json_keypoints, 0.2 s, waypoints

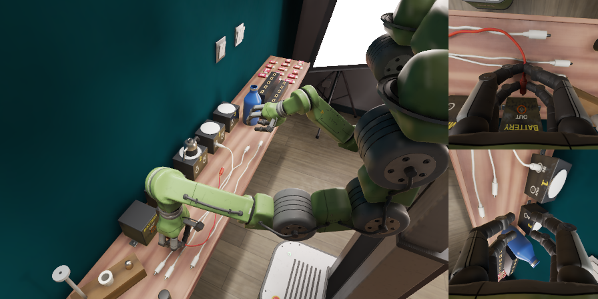R 444 -192 149, 67 -20 -71, 74 23 64, 25, tips 18 -21 147, 18 20 147, -18 21 147, -18 -21 147. L 490 326 46, -1 0 -100, -2 100 0, 0, tips 19 5 143, 18 -5 143, -18 -11 145, -18 12 145. Base. Camera 214 621 766, 30 -67 -68, -91 -42 2
{"right": {"points": [363.6, -167.1, 233.9, 427.8, -196.6, 134.4, 461.0, -186.6, 162.8], "thumb": [18.2, -20.5, 146.8], "index": [18.4, 20.3, 146.9], "middle": [-18.4, 20.8, 146.7], "ring": [-18.4, -20.7, 146.8]}, "left": {"points": [490.7, 326.0, 166.3, 489.4, 336.2, 46.4, 489.8, 316.2, 46.3], "thumb": [18.6, 5.4, 143.1], "index": [18.4, -4.5, 143.2], "middle": [-18.4, -10.5, 144.7], "ring": [-18.4, 12.0, 144.7]}, "base": [0.0, 0.0, 0.000]}

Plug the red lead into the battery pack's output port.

{"right": {"points": [363.6, -167.2, 233.8, 427.8, -196.7, 134.2, 461.0, -186.6, 162.7], "thumb": [18.2, -20.6, 146.8], "index": [18.4, 20.2, 147.1], "middle": [-18.4, 20.4, 146.7], "ring": [-18.4, -20.3, 146.9]}, "left": {"points": [492.5, 326.9, 164.5, 492.5, 336.8, 44.5, 492.3, 316.8, 44.5], "thumb": [18.5, -13.0, 132.3], "index": [18.4, 23.7, 124.2], "middle": [-18.4, 24.3, 122.7], "ring": [-18.4, -23.1, 123.4]}}
